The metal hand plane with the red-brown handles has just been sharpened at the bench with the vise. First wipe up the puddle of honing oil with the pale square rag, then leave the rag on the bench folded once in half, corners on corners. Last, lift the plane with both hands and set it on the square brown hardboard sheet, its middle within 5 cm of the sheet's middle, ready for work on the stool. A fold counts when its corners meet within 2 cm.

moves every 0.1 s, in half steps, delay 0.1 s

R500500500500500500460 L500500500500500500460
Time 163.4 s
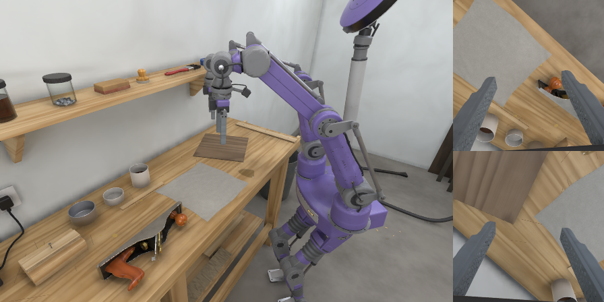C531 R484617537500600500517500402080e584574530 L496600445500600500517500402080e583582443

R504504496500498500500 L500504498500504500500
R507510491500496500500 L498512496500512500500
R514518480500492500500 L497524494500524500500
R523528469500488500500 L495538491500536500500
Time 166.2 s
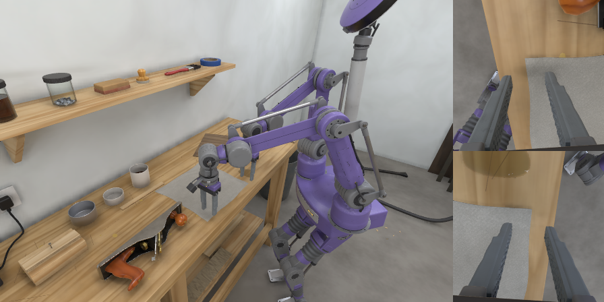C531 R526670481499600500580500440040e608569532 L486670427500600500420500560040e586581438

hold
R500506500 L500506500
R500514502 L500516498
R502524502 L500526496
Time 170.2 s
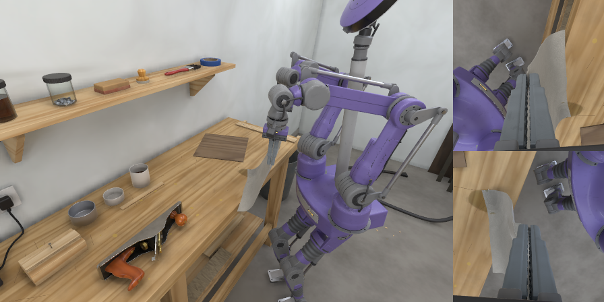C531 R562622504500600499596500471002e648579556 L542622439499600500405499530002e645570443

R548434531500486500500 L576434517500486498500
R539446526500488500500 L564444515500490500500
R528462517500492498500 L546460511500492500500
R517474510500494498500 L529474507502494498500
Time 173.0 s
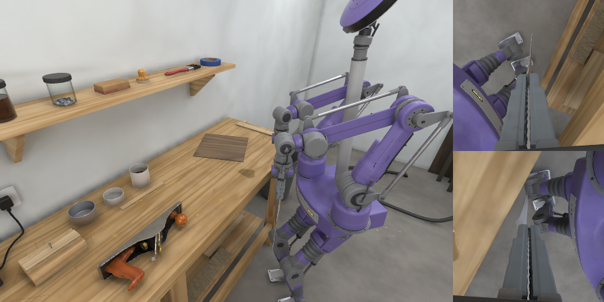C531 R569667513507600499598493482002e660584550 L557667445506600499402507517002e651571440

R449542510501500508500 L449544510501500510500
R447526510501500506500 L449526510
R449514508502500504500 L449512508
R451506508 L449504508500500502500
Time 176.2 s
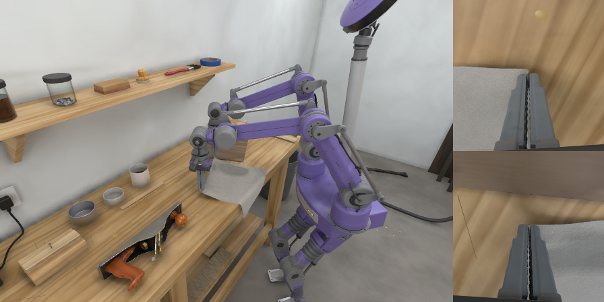C531 R487668527500600500598500482002e586573528 L475668459500600500402500517002e577586447

R476458503 L476456505
R478454502500500502500 L478454504500500504500
R478452504501500506500 L478452502501500506500
R482448504501500508500 L482448502503500508500
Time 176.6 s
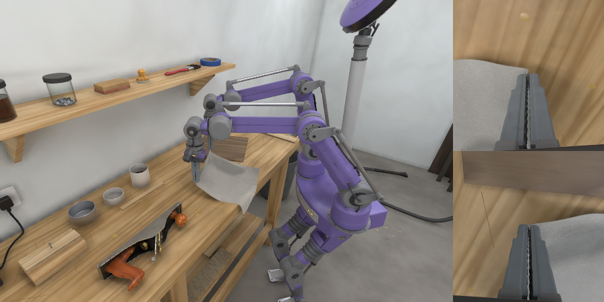C531 R482658528499600500598501482002e585574528 L470658460499600500402499517002e574589447

R486442502501500510500 L486444504503500512500
R488438501502500514500 L488440501502500516500
R490436501504500518500 L490436501502500516500
R490436503504500518500 L490434501504500516500
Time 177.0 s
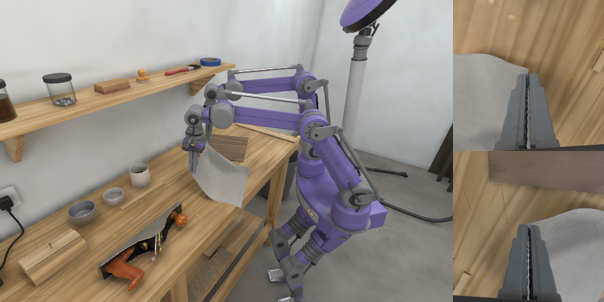C531 R479646528490600502598510482002e588572528 L467646460490599502402490517002e576587447

R492438501502500516500 L490438501504500516500
R498450500501500512500 L496450500502500514500
R506468499501500508500 L504466502501500508500
R520494498500500500500 L514492498500500500500
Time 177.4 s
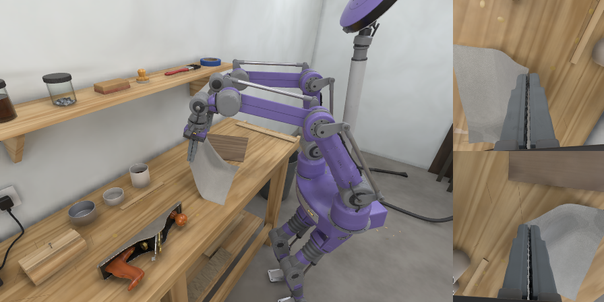C531 R478634529480598503596520483002e594571528 L466634461480598504404479517002e580584447

R534518494499500492500 L524518495499500492500
R545540491498498484500 L534542494498500484500
R551554490498500480500 L540556493496500478500
R549556492496500480500 L540554493496500480500
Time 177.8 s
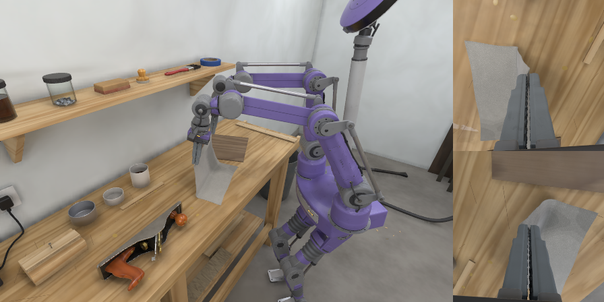C531 R486639527487599502598513483002e598570528 L472639460487599503402487517002e583583446

R543548493496500482500 L534546494496500482500
R532532494498500486500 L524534495498500486500
R520520498499500490500 L514522496499500490500
R510510499 L508510497
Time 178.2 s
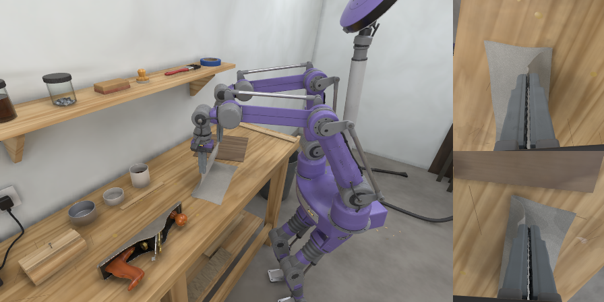C531 R494648526498600500598502483002e599570528 L478648459498600500402498518002e582583446

R504504500500500498500
R500500500
hold
hold
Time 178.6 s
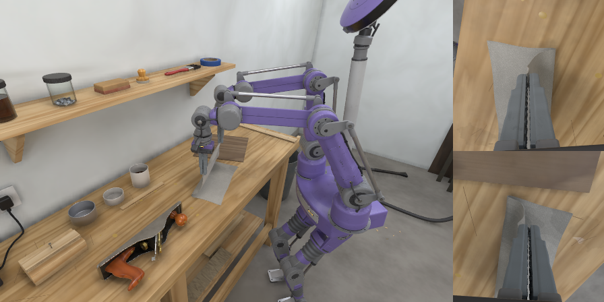C531 R495649526500600500598500483002e598570528 L479649458500600500402500518002e582583446

hold
hold
hold
hold
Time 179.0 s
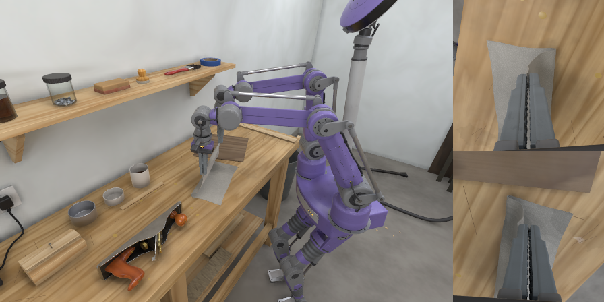C531 R495649526500600500598500483002e598570528 L479649458500600500402500518002e582583446

hold
R496512496500506500500 L501512492500506500500
R491526491500512500500 L506526485500512500500
R494542487500514500500 L514542478500514500500
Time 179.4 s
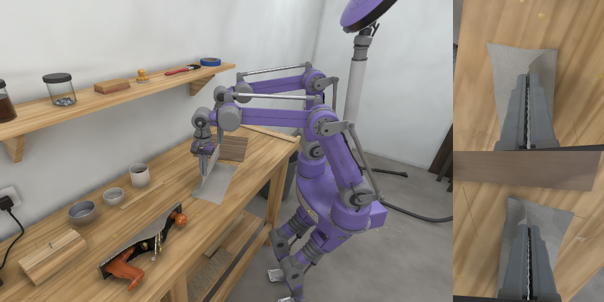C531 R495650525500600500598500480002e598570528 L479650457500600500402500521002e582583446

R506552485500514500500 L522552477500512498500
R522554485 L530554482500508498500
R535552488 L537552486
R541548489 L535548488
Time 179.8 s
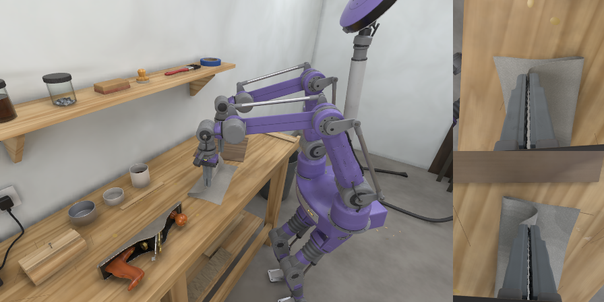C531 R497661522500600500596500472002e597570528 L484662453500600500404500528002e586581445

R541546489 L531544490
R537542490 L527542493
R535536490 L525538493
R535532490 L523532493
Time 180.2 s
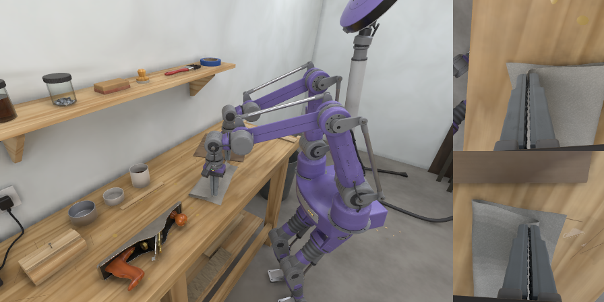C531 R506671520499600500596501472002e601569528 L491671451500600500404500528002e589578444

R535528490 L521528494
R531524490 L517524494
R527520493 L516518496
R521514494 L512512497
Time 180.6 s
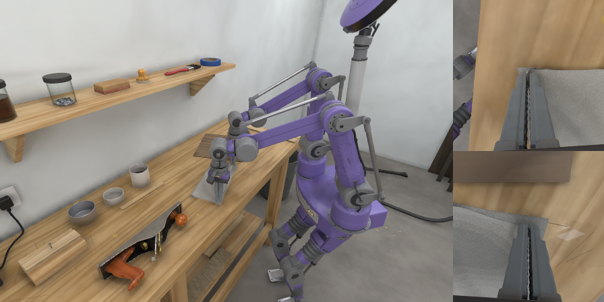C531 R513677517499600500596501472002e604569529 L495677450500600500404500528002e591577443

R516508496 L508508497
R508504497500500498500 L504504498
L502502500
R500500500
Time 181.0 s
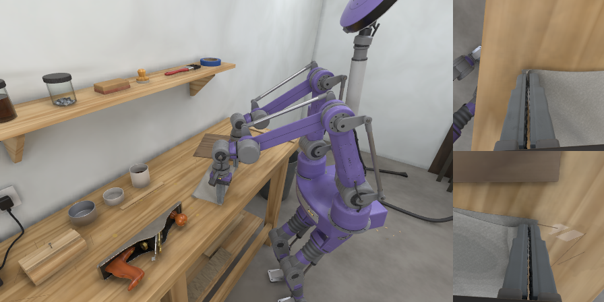C531 R515679517500600500596500472002e605569529 L497679449500600500404500528002e592577443

hold
R500500500500500500532 L500500500500500500532
R500500500
R500498500
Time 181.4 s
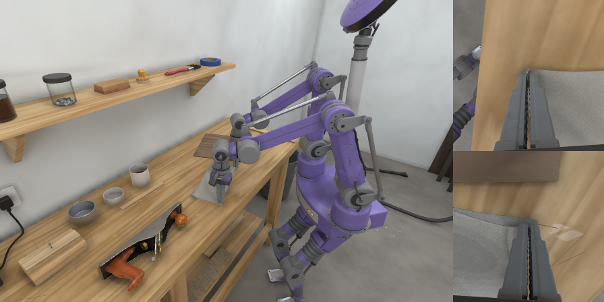C531 R515679517500600500596500472002e605569529 L497679449500600500404500528002e592577443

L500498500
L500498500
hold
hold
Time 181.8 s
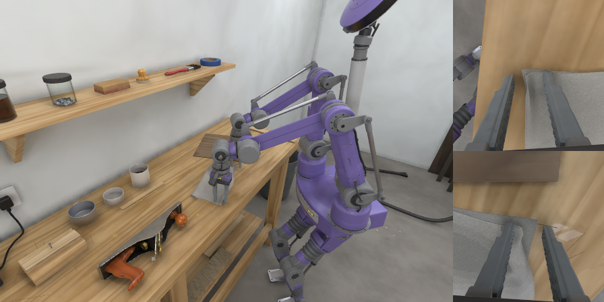C531 R515678517500600500596500472034e605569529 L497678449500600500404500528034e592577443

R500498500 L500498500
R500492500 L500492500
R500474500 L500474500
R500456500 L500456500
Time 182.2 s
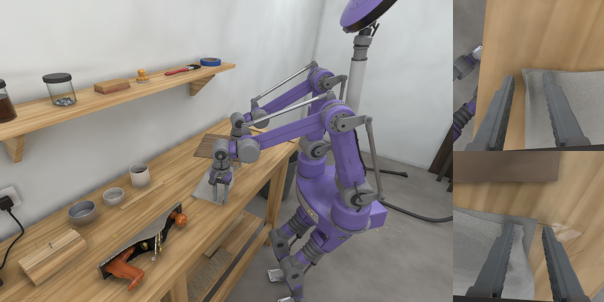C531 R515677517500600500596500472034e606569529 L497677449500600500404500528034e592577443

R500440500 L500440500
R500432500 L500432500
R500442500 L500442500
R500460500 L500458500
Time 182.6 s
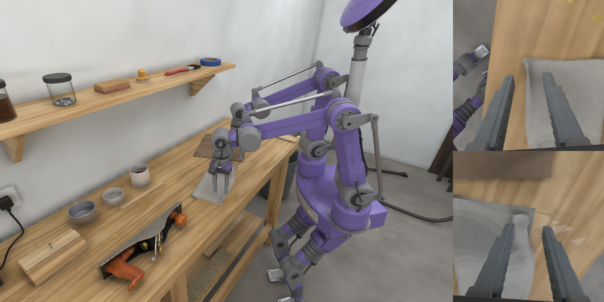C531 R515664517500600500596500472034e612568530 L497664449500600500404500528034e596575443

R500480500 L500478500
R500492500
hold
hold
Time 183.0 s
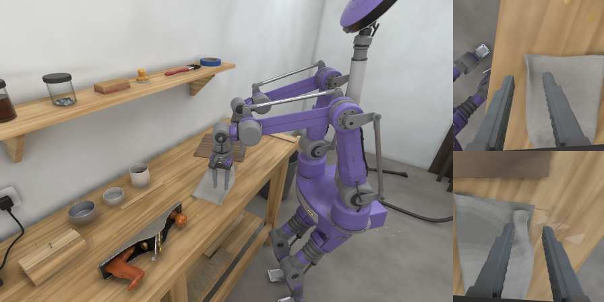C531 R516660517500600500596500472034e614568530 L497660449500600500404500528034e598574443

R492522499500500500466
R485542496
R484552498
R484552502
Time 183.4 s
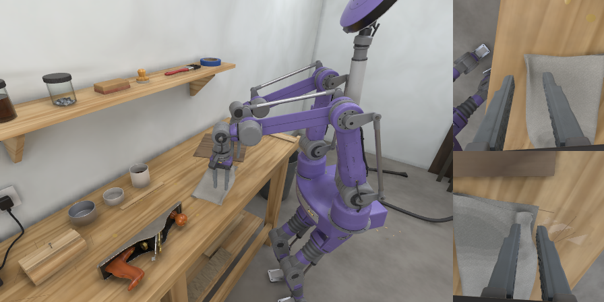C531 R514664516500600500596500472019e611568530 L497660449500600500404500528034e598574443

R490546503
R496538502
R504530500
R508524497
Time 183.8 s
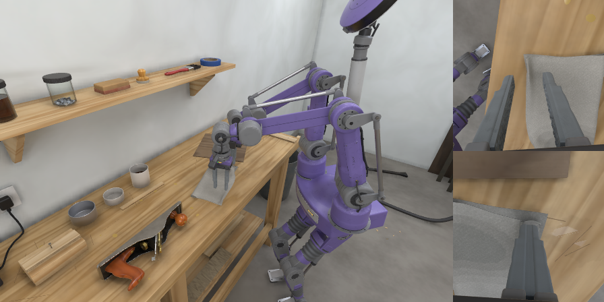C531 R512675517500600500596500472000e604569529 L497660449500600500404500528034e598574443

R514518496
R520514496
R522510496
R520502496
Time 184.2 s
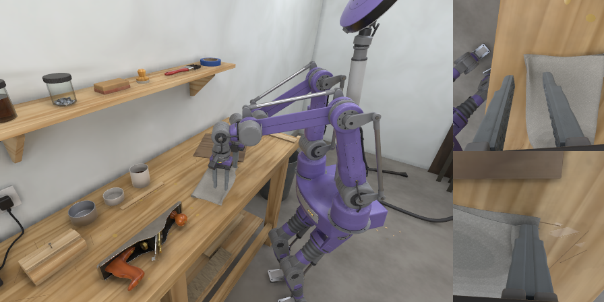C531 R515679516500600500596500472000e604569529 L497660449500600500404500528034e598574443

R514488496
R506470497
R498446500
R494430503
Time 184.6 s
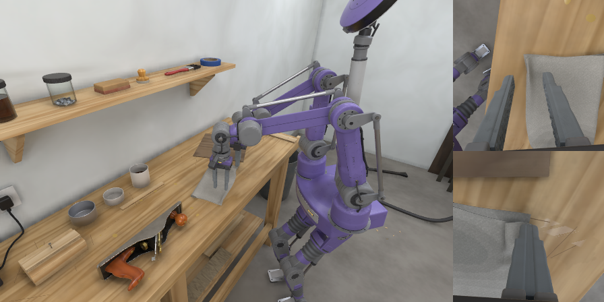C531 R517675515500600500596500472000e608568529 L497660449500600500404500528034e598574443

R492428503
R492438503
R496464500
R498488500
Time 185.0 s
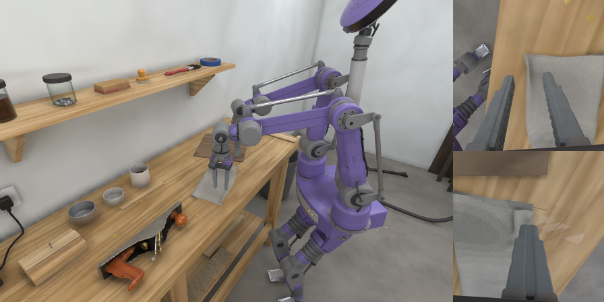C531 R516661516500600500596500472000e614568530 L497660449500600500404500528034e598574443

hold
hold
L500498500
R498488500e500488500 L498486500500500502500e500486500
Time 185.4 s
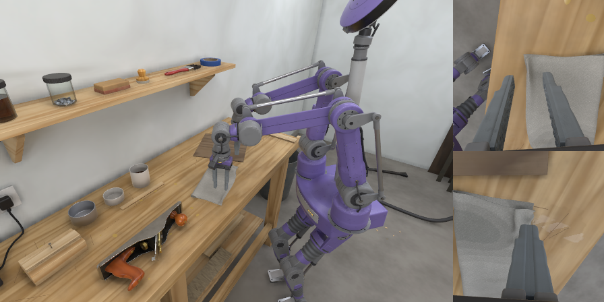C531 R516660516500600500596500472000e614568530 L497660449500600500404500528034e598574443

R496470498500500502500e500470500 L496468500e498466500
R494454499e500456500 L494454499e496450498
R494450499e498452500 L494452499500500500500e496446498
R496454500e498454500 L496454498e496446498
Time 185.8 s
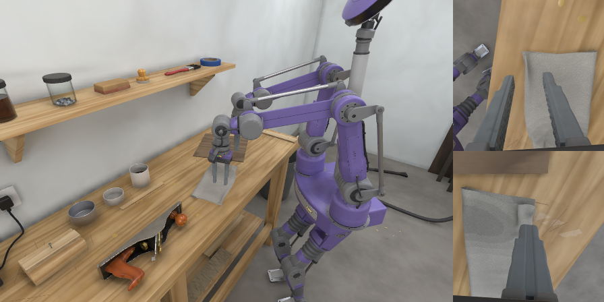C531 R515652516499600500596501472000e614563530 L496652449499600500404499528034e598568443

R502464500e498458498 L502464500e494448499
R508482501e498466500 L506482501e494456499
R508498501500500498500 L508500503500500498500
R506504501 L506506501
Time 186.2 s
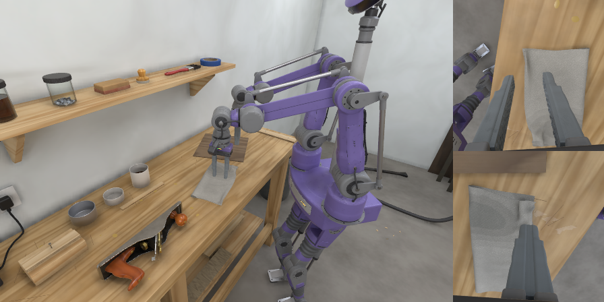C531 R515645516499600500596501472000e614554530 L496645449499600500404499528034e597557442

R506502501
hold
hold
R485500488500502500532 L485500488502494500534
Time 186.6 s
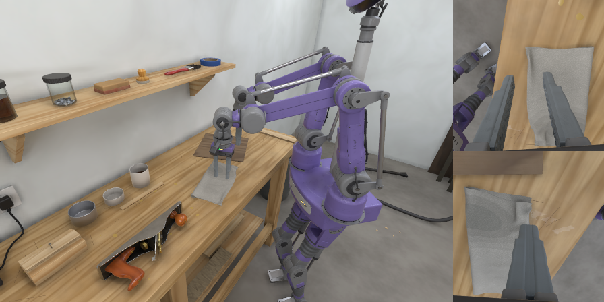C531 R517646516500600500596500472000e614554530 L498646449500600500404500528034e597557442

R479502472498504500500 L477504474506484503500
R470504453496506500500 L469506453513474507500
R458504434496508502500 L458506434517464508500
R442506418496510502500 L444508416519456508500
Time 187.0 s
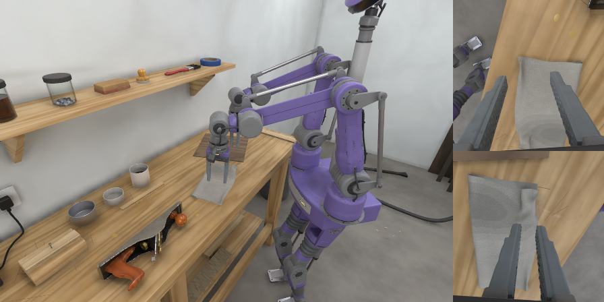C531 R512646510500600498595500470017e609553530 L493647444497600505402496517052e595557441

R433506405494512503500 L433510405521448510500
R430508401492512503500 L428510399521446512500
R434506401493512505500 L430510399521446512500
R434506401493514505500 L432510399521448512500
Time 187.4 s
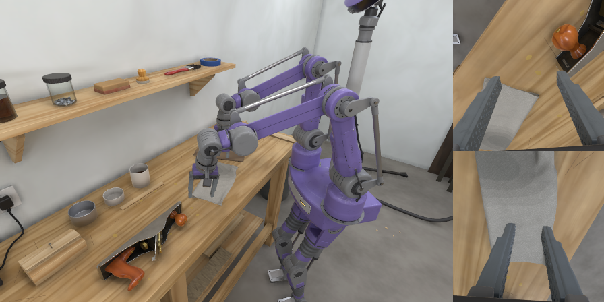C531 R497648488497600495592500461032e593554526 L477649422484597519404490474068e586561435

R434506401492512503500 L432508397521448512500
R432508401492512503500 L430508397522446514500
R432508401494512505500 L428510398521448512500
R435508403494512505500 L428512399521450512500
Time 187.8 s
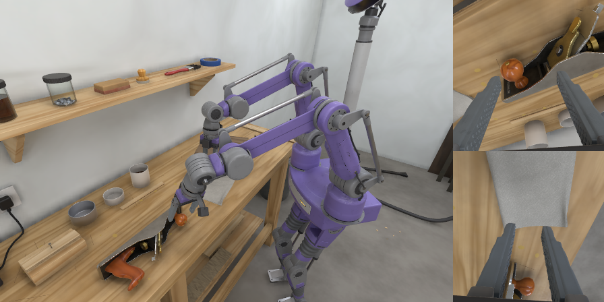C531 R482650466494599490588500452032e577559518 L462651399467591525423490437068e576568425

R435512403494510503500 L428514399519454512500
R435520405494510503500 L425520404517460510500
R437528409494508503500 L422526412515466508500
R444532418494506503500 L427530424511474505500
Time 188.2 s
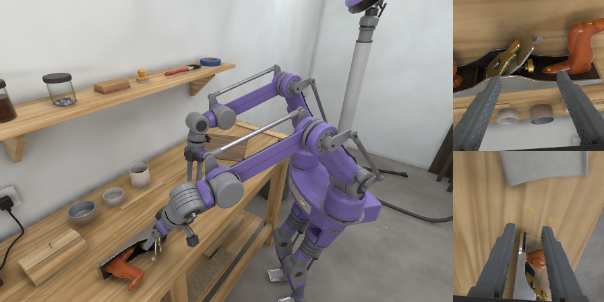C531 R470653448492599488584500446032e562569506 L448654380454585525445495416068e566580414

R452530433496504502500 L439528439506480503500
R466522452 L455520459504486504500
R480514470 L471512475502492504500
R490506487498502500500 L486506487
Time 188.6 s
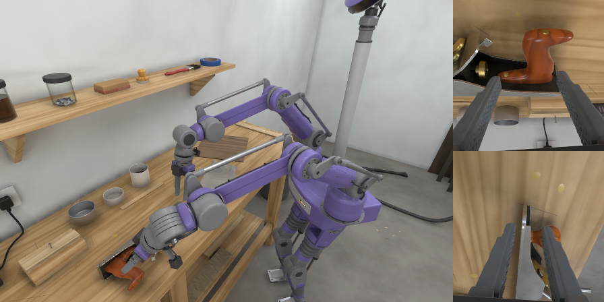C531 R459659432491599486582500443032e552581497 L434661366448582523460501408068e556597405

hold
hold
hold
R500502500 L494508501503500508500
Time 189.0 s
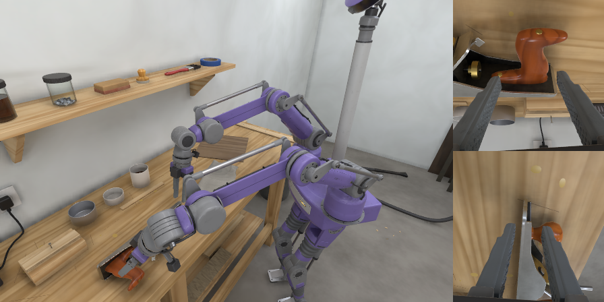C531 R458660431490598486582500442032e551582496 L433661365447582523461500408068e555600404

R498506500 L488520499506500515500
R498512502 L484532500509500523500
R498516502 L480540500511500527500
R498524500 L476542505511500525500
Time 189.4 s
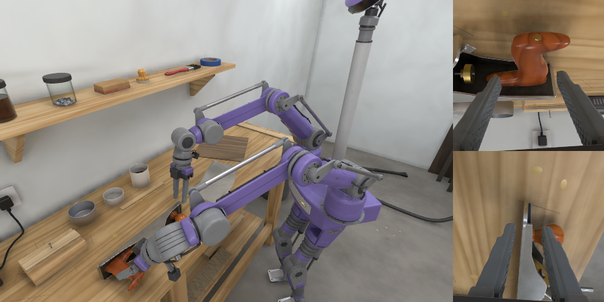C531 R458661432490598486582500442032e550583496 L430665365439575526461500408068e555600403

R496532498 L471538507508500517500
R494540497 L467536512505500509500
R495546494 L465534514
R497538494 L471526513
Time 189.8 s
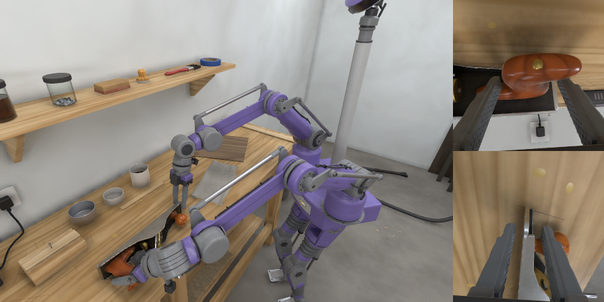C531 R457669431490598485582500442032e549585495 L423675367429564530461500408068e553607401

R497528494 L479518508
R498514498 L487508506
R500504500 L491502505
R500500500
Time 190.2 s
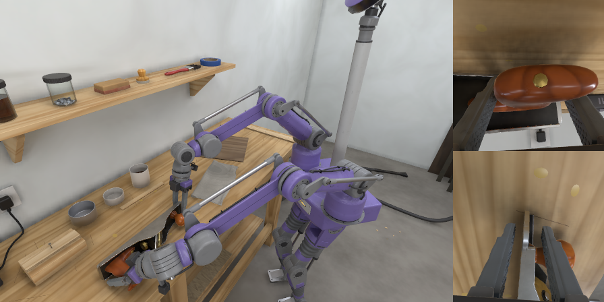C531 R456674430490598486582500442032e547588494 L419678369430564530461500408068e550613401

hold
L496498502500500500500
hold
hold
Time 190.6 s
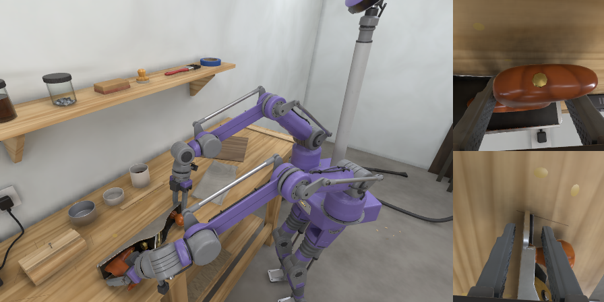C531 R456674430490598486582500442032e547588494 L419678369430565530460500408068e550614401

R500500500500500500468 L498498502500498500460
L498498502500498500460
L498498502502500502460
L498498500502500502460
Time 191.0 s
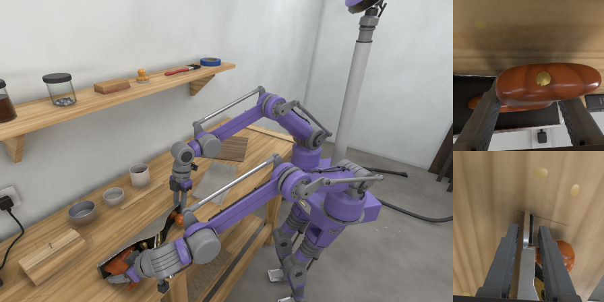C531 R456674430490598486582500442024e547588494 L419678369430565530460500408055e550614402

L498500500500498500490
R500500500500500500500 L498500500500498500490
L498500500500498500490
hold
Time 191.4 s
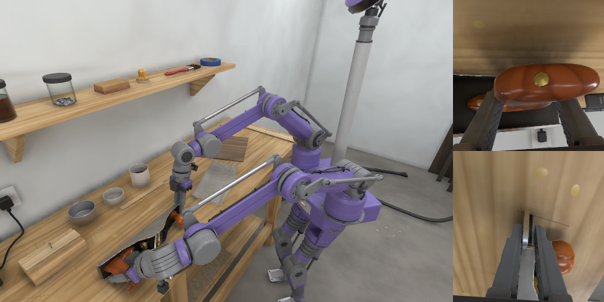C531 R456674430490598486582500442014e547587494 L419678369430564530460500408050e550614402

hold
hold
hold
R500496500 L498496500
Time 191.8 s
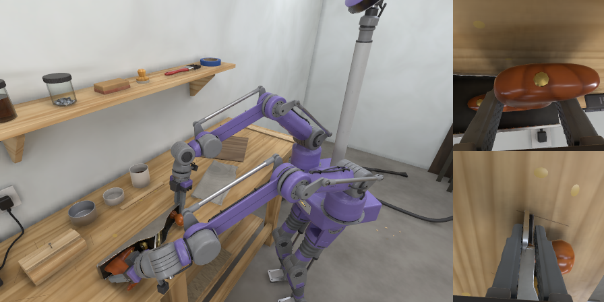C531 R456674430490598486582500442014e547587494 L419678369430564530460500408050e550614402

R500490500 L498490500
R500480504 L500478502
R505468507 L503466508
R510460513 L508458513
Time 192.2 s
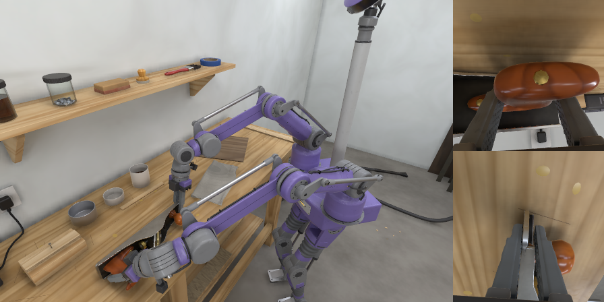C531 R456673430490599486582500442014e548587494 L418677369430565530460500408050e550614402

R512454517 L512452515
R510464515 L510460513
R507476511 L507474509
R505488506
